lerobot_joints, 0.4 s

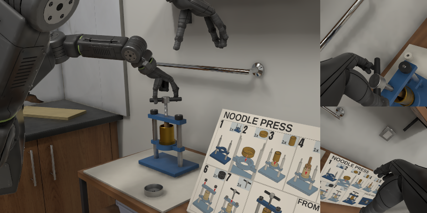R joints 157 29 -129 86 119 -71 42, 522 -158 461, 0 0 -100, 100 0 0, 81, tips 13 -10 103, 18 89 104, 3 90 105, -11 90 102, -24 88 86. L joints 131 52 -126 100 83 -62 57, 580 278 252, 0 0 -100, -99 -16 0, 62, tips 13 -5 106, 19 -81 107, 5 -80 105, -8 -34 55, -18 -33 49. Torso joints 638. Base. Camera 191 -936 515, 28 93 -22, 95 -30 -4
{"right_j1.pos": 157.2, "right_j2.pos": 29.3, "right_j3.pos": -129.3, "right_j4.pos": 85.7, "right_j5.pos": 119.3, "right_j6.pos": -71.2, "right_j7.pos": 42.3, "right_grip.pos": 100, "right_thumb_x.pos": 12.5, "right_thumb_y.pos": -10.4, "right_thumb_z.pos": 103.3, "right_index_x.pos": 17.7, "right_index_y.pos": 89.0, "right_index_z.pos": 104.3, "right_middle_x.pos": 3.3, "right_middle_y.pos": 89.6, "right_middle_z.pos": 105.3, "right_ring_x.pos": -10.5, "right_ring_y.pos": 89.9, "right_ring_z.pos": 102.2, "right_little_x.pos": -23.7, "right_little_y.pos": 87.8, "right_little_z.pos": 85.8, "left_j1.pos": 131.3, "left_j2.pos": 52.0, "left_j3.pos": -125.5, "left_j4.pos": 99.7, "left_j5.pos": 83.3, "left_j6.pos": -62.2, "left_j7.pos": 56.9, "left_grip.pos": 77, "left_thumb_x.pos": 12.8, "left_thumb_y.pos": -5.3, "left_thumb_z.pos": 105.5, "left_index_x.pos": 19.5, "left_index_y.pos": -80.9, "left_index_z.pos": 106.6, "left_middle_x.pos": 5.0, "left_middle_y.pos": -79.6, "left_middle_z.pos": 105.0, "left_ring_x.pos": -8.5, "left_ring_y.pos": -34.0, "left_ring_z.pos": 54.8, "left_little_x.pos": -17.8, "left_little_y.pos": -33.1, "left_little_z.pos": 49.3, "t1.pos": 638.0, "forward.pos": 0.0, "left.pos": 0.0, "turn_left.pos": 0.0}

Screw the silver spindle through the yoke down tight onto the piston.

{"right_j1.pos": 157.3, "right_j2.pos": 29.3, "right_j3.pos": -129.3, "right_j4.pos": 85.6, "right_j5.pos": 119.4, "right_j6.pos": -71.3, "right_j7.pos": 42.3, "right_grip.pos": 100, "right_thumb_x.pos": 12.5, "right_thumb_y.pos": -10.3, "right_thumb_z.pos": 103.3, "right_index_x.pos": 17.8, "right_index_y.pos": 89.0, "right_index_z.pos": 104.3, "right_middle_x.pos": 3.3, "right_middle_y.pos": 89.6, "right_middle_z.pos": 105.3, "right_ring_x.pos": -10.6, "right_ring_y.pos": 89.9, "right_ring_z.pos": 102.2, "right_little_x.pos": -23.7, "right_little_y.pos": 87.8, "right_little_z.pos": 85.8, "left_j1.pos": 124.5, "left_j2.pos": 57.5, "left_j3.pos": -117.5, "left_j4.pos": 93.4, "left_j5.pos": 100.1, "left_j6.pos": -54.8, "left_j7.pos": 12.6, "left_grip.pos": 89, "left_thumb_x.pos": 12.0, "left_thumb_y.pos": 3.8, "left_thumb_z.pos": 104.0, "left_index_x.pos": 19.5, "left_index_y.pos": -81.3, "left_index_z.pos": 105.3, "left_middle_x.pos": 5.0, "left_middle_y.pos": -80.2, "left_middle_z.pos": 105.0, "left_ring_x.pos": -8.5, "left_ring_y.pos": -34.5, "left_ring_z.pos": 55.6, "left_little_x.pos": -17.7, "left_little_y.pos": -33.0, "left_little_z.pos": 50.7, "t1.pos": 637.6, "forward.pos": -0.1, "left.pos": -0.1, "turn_left.pos": 0.0}
